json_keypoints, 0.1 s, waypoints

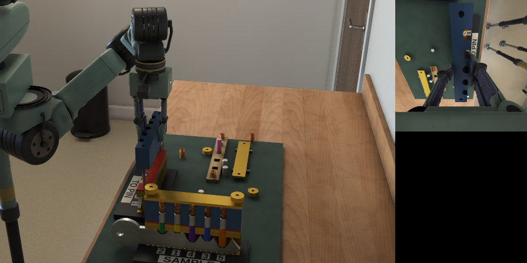R 527 -72 180, 0 0 -100, -99 15 0, 30. Base. Camera 616 -1220 744, 1 90 -44, 100 0 2
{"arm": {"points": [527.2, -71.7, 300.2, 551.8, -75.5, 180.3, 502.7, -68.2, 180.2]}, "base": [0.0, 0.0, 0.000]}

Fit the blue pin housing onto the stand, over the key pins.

{"arm": {"points": [527.5, -72.1, 297.3, 546.9, -74.6, 177.3, 507.4, -69.0, 177.4]}, "base": [0.4, -0.3, 0.000]}
